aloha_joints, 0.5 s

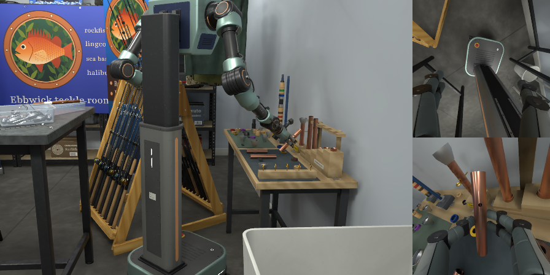R joints -28 24 84 38 2 105, 407 -406 83, 86 -5 -51, -29 -87 -40, 16, tips 0 -18 145, 12 15 146, -12 15 146. L joints -46 0 126 12 -86 97, 145 191 115, -10 -20 -97, 15 -97 19, 126, tips 0 75 145, 12 -74 147, -12 -74 147. Torso joints 905. Base. Camera -1236 -1199 496, 75 62 -22, 64 -77 1
[-0.796, 0.008, 2.198, 0.210, -1.501, 1.696, 1.00, 0.000, 0.075, 0.145, 0.012, -0.074, 0.147, -0.012, -0.074, 0.147, -0.491, 0.422, 1.472, 0.666, 0.042, 1.838, 0.13, 0.000, -0.018, 0.145, 0.012, 0.015, 0.146, -0.012, 0.015, 0.146, 0.905, 0.000, 0.000, 0.000]

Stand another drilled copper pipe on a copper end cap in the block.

[-0.796, 0.008, 2.197, 0.211, -1.501, 1.696, 1.00, 0.000, 0.075, 0.145, 0.012, -0.074, 0.147, -0.012, -0.074, 0.147, -0.545, 0.381, 1.396, 1.030, 0.461, 1.363, 0.01, 0.000, -0.001, 0.138, 0.012, 0.003, 0.142, -0.012, 0.003, 0.142, 0.905, 0.000, 0.000, 0.000]
